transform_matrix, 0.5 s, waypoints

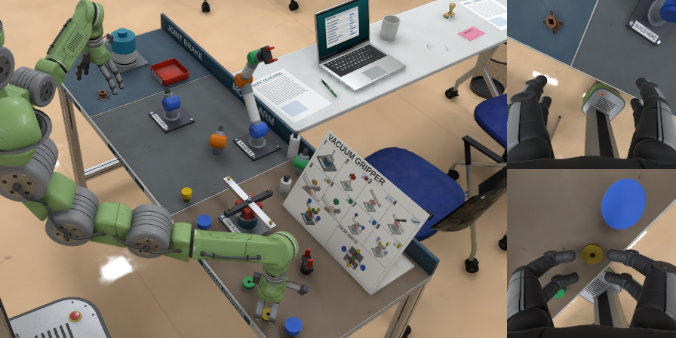R 558 -463 34, 0 0 -100, -70 -72 0, 39, tips 19 -28 131, 18 27 131, -18 27 130, -18 -27 130. L 440 475 186, 3 0 -100, 53 -85 1, 126, tips 18 74 147, 18 -74 147, -18 -74 147, -18 74 147. Base. Camera -2 -1156 1400, 40 60 -70, 87 -50 7
right matrix: 0.717 -0.697 -0.004 0.558 -0.697 -0.717 0.002 -0.463 -0.004 0.001 -1.000 0.034; gripper: 0.039; thumb: 0.019 -0.028 0.131; index: 0.018 0.027 0.131; middle: -0.018 0.027 0.130; ring: -0.018 -0.027 0.130
left matrix: 0.850 0.527 0.026 0.440 0.527 -0.850 0.002 0.475 0.023 0.012 -1.000 0.186; gripper: 0.126; thumb: 0.018 0.074 0.147; index: 0.018 -0.074 0.147; middle: -0.018 -0.074 0.147; ring: -0.018 0.074 0.147
base: 0.000 0.000 0.000

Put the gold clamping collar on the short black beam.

right matrix: 0.717 -0.697 -0.004 0.557 -0.697 -0.717 0.003 -0.466 -0.005 0.001 -1.000 0.000; index: 0.018 0.027 0.130
left matrix: 0.850 0.527 0.026 0.440 0.527 -0.850 0.001 0.475 0.022 0.012 -1.000 0.186
